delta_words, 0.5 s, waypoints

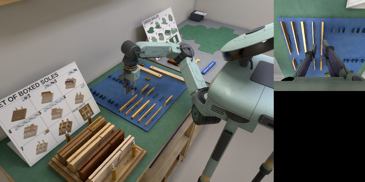R -14 711 854, 0 100 0, -81 0 58, 18. Base. Camera 831, 2 64 77, 100 -3 0

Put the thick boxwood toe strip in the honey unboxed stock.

R right 83 down 45 away 140 tipaway 0 close 1
